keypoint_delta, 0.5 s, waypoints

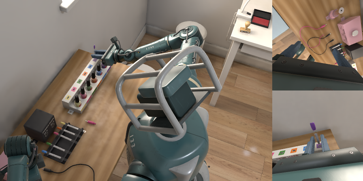R -153 1141 1136, -86 34 37, 39 0 92, 21. L -281 990 415, 1 100 0, -42 0 91, 110. Base. Camera 1234, 4 78 62, 100 -5 0

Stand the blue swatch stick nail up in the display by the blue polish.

R511495494498500496503500507 B500500500
